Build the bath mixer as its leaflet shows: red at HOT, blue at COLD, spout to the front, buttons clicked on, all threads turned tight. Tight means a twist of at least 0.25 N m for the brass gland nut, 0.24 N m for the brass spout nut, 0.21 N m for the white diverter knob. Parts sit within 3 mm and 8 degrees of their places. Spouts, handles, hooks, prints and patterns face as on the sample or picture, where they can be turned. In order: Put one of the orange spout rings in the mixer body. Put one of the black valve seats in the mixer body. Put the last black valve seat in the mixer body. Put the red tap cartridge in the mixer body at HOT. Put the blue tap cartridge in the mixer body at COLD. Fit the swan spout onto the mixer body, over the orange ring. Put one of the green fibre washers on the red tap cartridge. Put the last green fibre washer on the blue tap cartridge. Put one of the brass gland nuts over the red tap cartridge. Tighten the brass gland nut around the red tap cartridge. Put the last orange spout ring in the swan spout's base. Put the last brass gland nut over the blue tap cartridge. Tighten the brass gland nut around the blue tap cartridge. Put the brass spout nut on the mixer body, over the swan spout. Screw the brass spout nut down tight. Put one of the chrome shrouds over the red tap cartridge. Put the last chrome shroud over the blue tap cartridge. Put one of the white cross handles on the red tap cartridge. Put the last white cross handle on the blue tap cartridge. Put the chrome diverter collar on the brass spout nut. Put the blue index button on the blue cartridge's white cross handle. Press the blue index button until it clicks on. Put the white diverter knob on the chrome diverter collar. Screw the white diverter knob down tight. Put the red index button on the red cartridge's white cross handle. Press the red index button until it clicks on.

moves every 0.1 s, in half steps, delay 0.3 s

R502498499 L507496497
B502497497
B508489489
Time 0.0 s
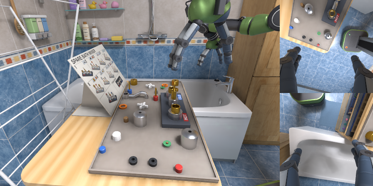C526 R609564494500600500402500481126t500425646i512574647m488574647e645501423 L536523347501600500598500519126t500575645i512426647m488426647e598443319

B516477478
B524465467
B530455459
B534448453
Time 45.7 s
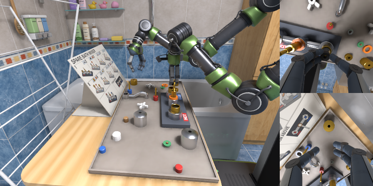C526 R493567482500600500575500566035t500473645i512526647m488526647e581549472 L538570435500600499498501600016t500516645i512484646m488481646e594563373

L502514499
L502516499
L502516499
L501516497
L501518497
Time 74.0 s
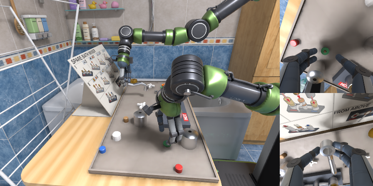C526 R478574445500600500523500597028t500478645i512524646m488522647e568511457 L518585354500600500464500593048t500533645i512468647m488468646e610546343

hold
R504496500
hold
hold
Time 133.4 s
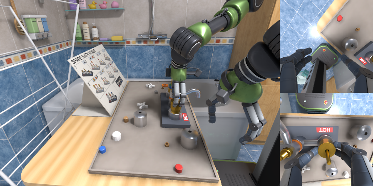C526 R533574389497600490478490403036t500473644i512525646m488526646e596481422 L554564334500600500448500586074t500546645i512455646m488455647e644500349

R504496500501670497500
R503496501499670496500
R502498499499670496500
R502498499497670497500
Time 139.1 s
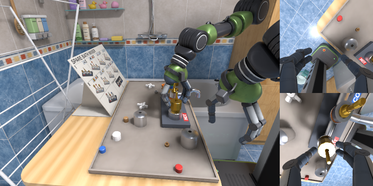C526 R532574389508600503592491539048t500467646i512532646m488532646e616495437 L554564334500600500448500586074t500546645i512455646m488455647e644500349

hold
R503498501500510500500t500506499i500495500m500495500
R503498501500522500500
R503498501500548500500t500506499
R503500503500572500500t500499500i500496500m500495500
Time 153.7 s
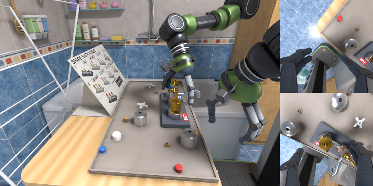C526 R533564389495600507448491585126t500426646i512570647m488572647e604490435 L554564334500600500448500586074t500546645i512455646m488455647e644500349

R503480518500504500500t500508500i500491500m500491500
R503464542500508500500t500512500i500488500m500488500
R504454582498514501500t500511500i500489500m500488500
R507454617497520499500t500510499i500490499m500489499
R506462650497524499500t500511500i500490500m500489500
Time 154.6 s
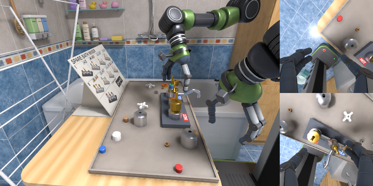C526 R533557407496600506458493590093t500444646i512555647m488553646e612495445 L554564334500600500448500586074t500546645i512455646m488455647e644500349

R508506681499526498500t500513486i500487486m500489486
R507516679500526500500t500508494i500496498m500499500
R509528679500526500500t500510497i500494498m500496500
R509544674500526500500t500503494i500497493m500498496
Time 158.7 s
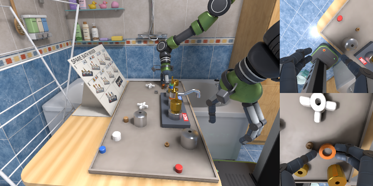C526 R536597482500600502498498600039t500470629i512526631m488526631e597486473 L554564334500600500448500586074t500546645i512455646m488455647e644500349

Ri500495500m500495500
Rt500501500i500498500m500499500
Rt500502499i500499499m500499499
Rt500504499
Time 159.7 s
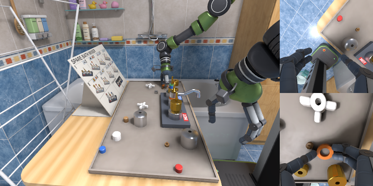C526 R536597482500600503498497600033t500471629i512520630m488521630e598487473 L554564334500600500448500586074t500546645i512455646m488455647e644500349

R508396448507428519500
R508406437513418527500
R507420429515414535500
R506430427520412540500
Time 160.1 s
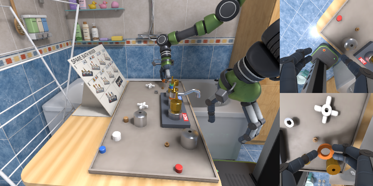C526 R536584479495600504478495598033t500472629i512521631m488521630e610493466 L554564335500600500448500586074t500546645i512455646m488455647e644500349

R507438422521412539500
R506444421522410534500
R504448417524410529500
R503452413525408525500
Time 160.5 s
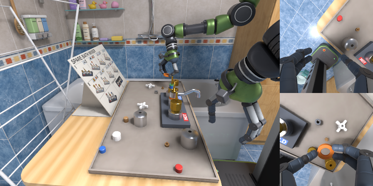C526 R536573468474596506440479578033t500472629i512521631m488521630e623498458 L554564334500600500448500586074t500546645i512455646m488455647e644500349

R502454411527408520500
R503458409529408515500
R502460409530408512500
R502464409531408509500
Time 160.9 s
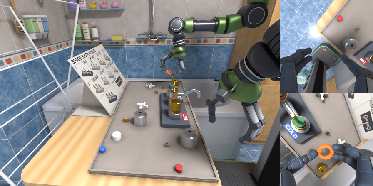C526 R536565455458591502416461538033t500472629i512521631m488521630e631500454 L554564334500600500448500586074t500546645i512455646m488455647e644500349

R502466409533408507500
R499470408534408504500
R499472408534408504500
R500476410534408504500
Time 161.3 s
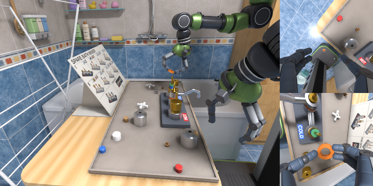C526 R536560441454589495412454489033t500472629i512521631m488521630e632500452 L554564334500600500448500586074t500546645i512455646m488455647e644500349

R500478412534408504500
R499482415535410502500
R500488421534412493500
R498492428536416482500
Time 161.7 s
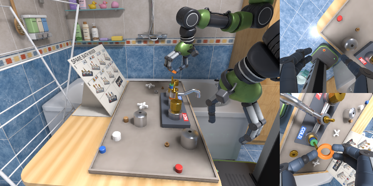C526 R536556427456589489430458442033t500472629i512521631m488521630e631500449 L554564334500600500448500586074t500546645i512455646m488455647e644500349

R497500437535422467500
R496506446535430459500
R495516459529446452500
R496522472525460454500
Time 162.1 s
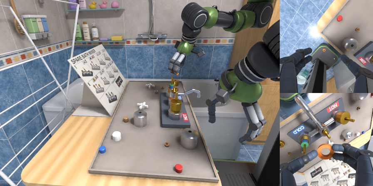C526 R535555416467594488462476411033t500472629i512521631m488521630e625498444 L554564334500600500448500586074t500546645i512455646m488455647e644500349

R499522485517478461500
R502518493513488472500
R504510499506496483500
hold
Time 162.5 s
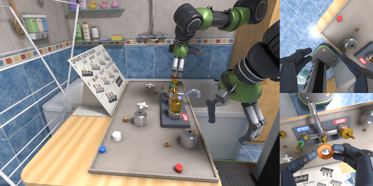C526 R535558410492600497483496402033t500472629i512521631m488521630e612493436 L554564334500600500448500586074t500546645i512455646m488455647e644500349

hold
hold
R501498502500500500500
hold
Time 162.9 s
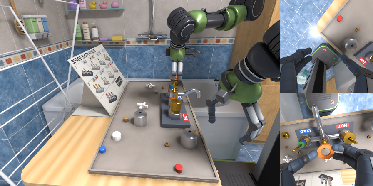C526 R535559410500600500485500401033t500472629i512521631m488521630e608491434 L554564334500600500448500586074t500546645i512455646m488455647e644500349

hold
R496500501 L496498501 B498500500
R491500504 L491498504 B495500500
R484498504 L484498504 B491500500
R478498504 L478498504 B488500500
R472496504 L472498504 B486500500
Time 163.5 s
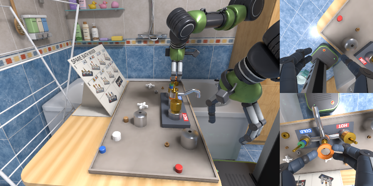C526 R535559410500600500485500401033t500472629i512521631m488521630e608491434 L554564334500600500448500586074t500546645i512455646m488455647e644500348

R468498506 L467498504 B486500500
R468498506 L465498505 B487500500
R468500506 L468498506 B489500500
R474500504 L474500504 B491500500
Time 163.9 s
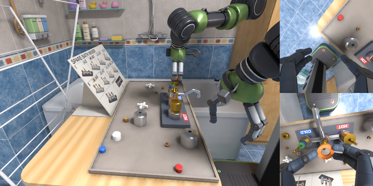C526 R536559410500600500485500401033t500472629i512521631m488521630e609489432 L555564334500600500448500586074t500546645i512455646m488455647e646500346

R482498503 L484500504 B495500500
hold
L499498503
hold
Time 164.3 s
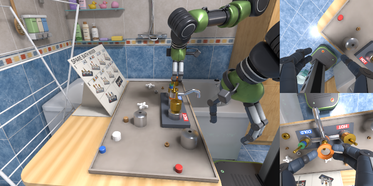C526 R536559410500600500485500401033t500472629i512521631m488521630e609487430 L555564334500600500448500586074t500546645i512455646m488455647e646501344

L501498502
hold
hold
R504504505
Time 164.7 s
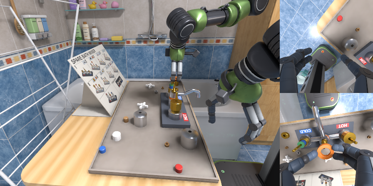C526 R535559410500600500485500401033t500472629i512521630m488521630e608486430 L554564334500600500448500586074t500546645i512455646m488455647e646501344

R503514507498500501500
R504526509
R504538509
R505544507498500501500
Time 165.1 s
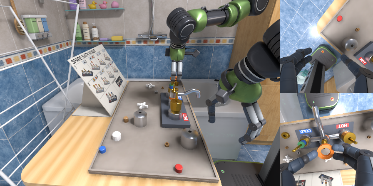C526 R535559410500600500485500401033t500472629i512521630m488521630e609487430 L554564334500600500448500586074t500546645i512455646m488455647e646501344

R503546503
R503542501
R503536501
R503532501
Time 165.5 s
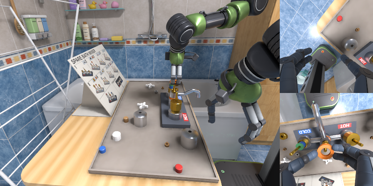C526 R535565411500600499485499401033t500472629i512521630m488521630e608486430 L554564334500600500448500586074t500546645i512455646m488455647e646501344

R503528501
R503522501
R503514501
R503508501
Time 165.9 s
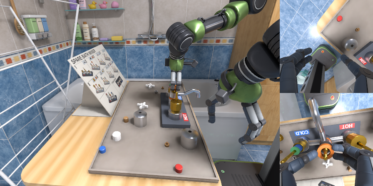C526 R535571411500600499485499401033t500472629i512521631m488521630e606485429 L554564334500600500448500586074t500546645i512455646m488455647e646501344

hold
hold
hold
hold
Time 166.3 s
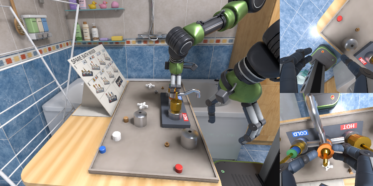C526 R535574411500600499485499401033t500472629i512521631m488521630e605484429 L554564334500600500448500586074t500546645i512455646m488455647e646501344

hold
R503498503
R504498505
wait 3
Rt500502499m500498500
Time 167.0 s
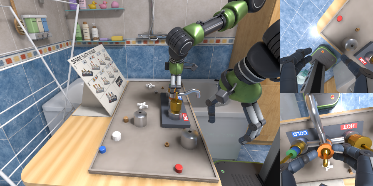C526 R535574412500600499485499401033t500472629i512521631m488521630e605484429 L554564334500600500448500586074t500546645i512455646m488455647e646501344

Rt500501500i500499500m500499500
Rt500499500i500501500m500501500
Rt500497500i500502500m500502500
R501498502t500496500i500504500m500504500
Rt500495502i500505500m500505500
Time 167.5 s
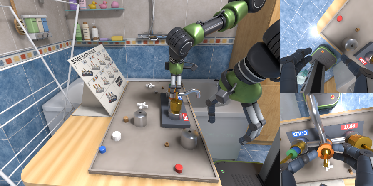C526 R535574412500600499485499401033t500471629i512521631m488522631e605484429 L554564334500600500448500586074t500546645i512455646m488455647e646501344

Rt500492507i500512504m500512504
Rt500496504
R503498501
hold
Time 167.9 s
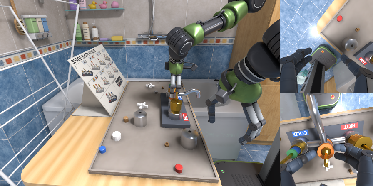C526 R535574412500600499485499401046t500465632i512528632m488528632e605484429 L554564334500600500448500586074t500546645i512455646m488455647e646501344

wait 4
R503494501
R503476501
R503454501
R503422501
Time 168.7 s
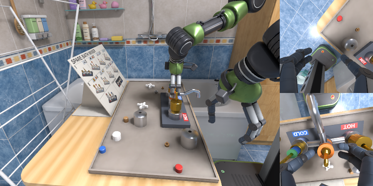C526 R535574412500600499485499401054t500464634i512535635m488535635e605484429 L554564334500600500448500586074t500546645i512455646m488455647e646501344

R503402501
R503404503500500504500
R503424503498500505500
R503458503499500503500
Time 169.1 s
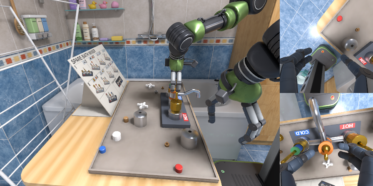C526 R535567412500600499485499401054t500464634i512535635m488535635e609487431 L554564334500600500448500586074t500546645i512455646m488455647e646501344

R503484501499500498500
hold
hold
R503500501501500497500
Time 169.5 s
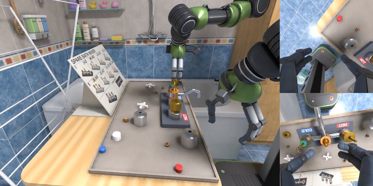C526 R535556412498600498485498401054t500464634i512535635m488535635e611489432 L554564334500600500448500586074t500546645i512455646m488455647e646501344

hold
hold
hold
Ri500501501m500500501
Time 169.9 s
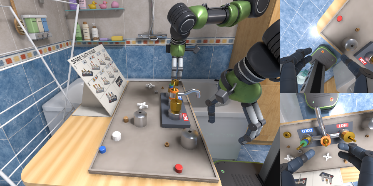C526 R535556412500600498485498401054t500464634i512535635m488535635e611488432 L554564334500600500448500586074t500546645i512455646m488455647e646501344

Rt500494505i500506505m500505505
Rt500482511i500517511m500517511
Rt500473512i500527511m500527511
Rt500469506i500530506m500530506
Rt500480501i500518502m500518502
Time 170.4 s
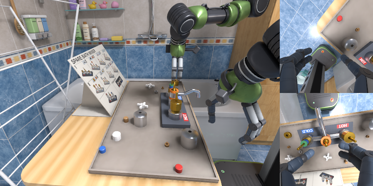C526 R536556412500600499485499401069t500456639i512543641m488543641e610488432 L554564334500600500448500586074t500546645i512455646m488455647e646501344

Rt500489499i500511499m500511499
hold
Ri500502500
R501498502499500503500t500505500i500495500m500495500
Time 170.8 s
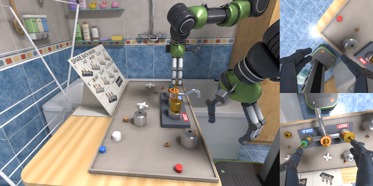C526 R536556412500600499485499401126t500426646i512572647m488572647e610488432 L554564334500600500448500586074t500546645i512455646m488455647e646501344

R503490507495500510500t500512500i500487500m500487500
R507480519495502519500t500512500m500488500
R519474555495504519500t500511500i500489500m500489500
R528476594498508516500t500511500i500489500m500489500
R537488629501510508500t500511500i500488500m500488500
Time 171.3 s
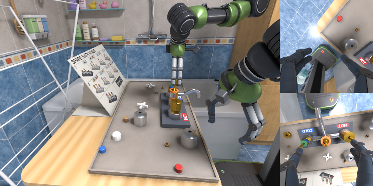C526 R535555412498600498485497401114t500433646i512564647m488564647e613489433 L554564334500600500448500586074t500546645i512455646m488455647e646501344

R538500650503510501500t500511500i500489500m500489500
R540514660504510494500t500511500i500488500m500488500
R541524662504510488500t500511500i500495500m500495500
R541534662504510483500t500503500i500497500m500497500
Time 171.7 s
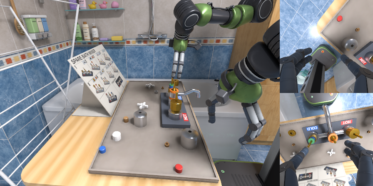C526 R539552425490599497481495402087t500447646i512551647m488551647e623495442 L554564334500600500448500586074t500546645i512455646m488455647e646501344

R540540660504510483500t500502500i500497500m500497500
R542548660504510488500t500501500i500498500m500498500
R542554655502510493500t500505499i500497500m500497500
R543568651501510497500t500501500i500499500m500499500
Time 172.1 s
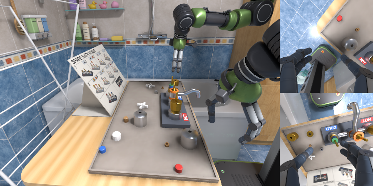C526 R545556450496600498476497403070t500456646i512544647m488544647e628497449 L554564334500600500448500586074t500546645i512455646m488455647e646501344

R539578641502510499500t500504500i500496500m500496500
R532586616t500499500i500498500m500499500
R523588588503506501500t500500499i500499500m500499500
R514578553t500499500
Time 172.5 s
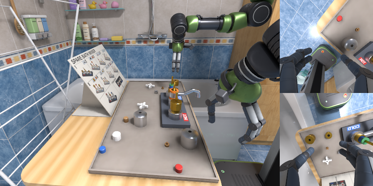C526 R551565473500600499471499404065t500459646i512541647m488541647e631498454 L554564334500600500448500586074t500546645i512455646m488455647e646501344

R508562527
R505538509
hold
hold
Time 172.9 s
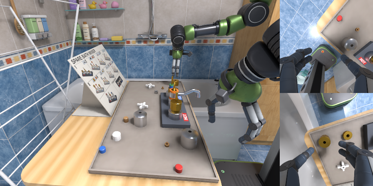C526 R554578487500600499468499405063t500459645i512539647m488540647e630498456 L554564334500600500448500586074t500546645i512455646m488455647e646501344

hold
hold
hold
hold
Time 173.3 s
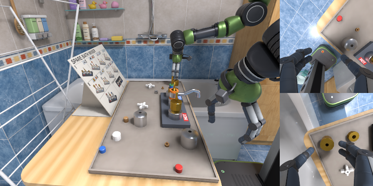C526 R554581487500600500468500405064t500459646i512539647m488540647e629498457 L554564334500600500448500586074t500546645i512455646m488455647e646501344

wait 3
R500512500t500505500i500495500m500495500
R500526500499500498500
R500538500t500505500i500495500m500495500
R500540500t500505500i500495500m500495500
R500534500t500505500i500495500m500495500
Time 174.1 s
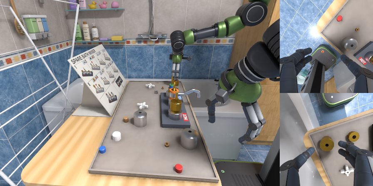C526 R554583487500600500468500405057t500462646i512536647m488536647e629497457 L554564334500600500448500586074t500546645i512455646m488455647e646501344

R502526499t500505500i500495500m500495500
Rt500505500i500494500m500495500
R502506499t500505500i500494500m500494500
Rt500505500i500494500m500494500
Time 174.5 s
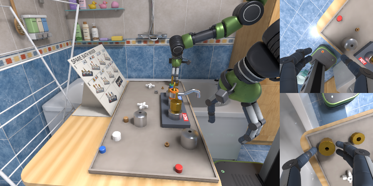C526 R554589487501600500468500405046t500468646i512531647m488531647e625496457 L554564334500600500448500586074t500546645i512455646m488455647e646501344

Rt500501500i500499500m500498500
Rt500507498i500495499m500496499
Rt500513496i500491497m500491497
Rt500518494i500487496m500487496
hold
Ri500487497
hold
